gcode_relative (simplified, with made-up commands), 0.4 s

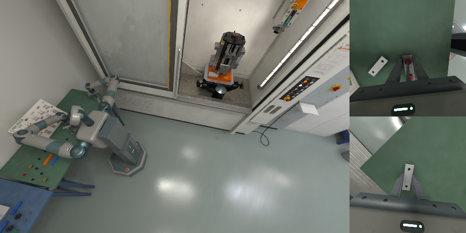R 465 -536 13, 0 0 -100, 74 67 0, 27. L 502 -79 28, 0 0 -100, -100 1 0, 39. Base. Camera -731 395 1460, 5 -52 -85, -98 -18 5

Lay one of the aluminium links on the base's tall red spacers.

T1 G91 G1 X13.1 Y59.5 Z42.0 A0.2 B-0.1 C-5.4 S14.7
T2 G91 G1 X0.9 Y66.2 Z20.0
